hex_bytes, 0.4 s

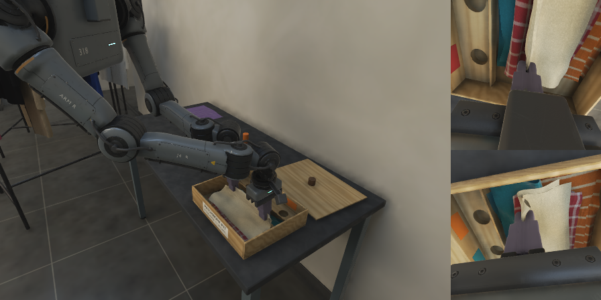R 122 575 637, 9 99 6, -83 11 -55, 2. L 32 573 777, 9 99 6, -83 11 -55, 2. Base. Camera 1402, 0 48 88, 100 -1 0

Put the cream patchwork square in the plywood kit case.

80370C8C2856806802FFF7FA7168C585A7F17F9FFF800800800
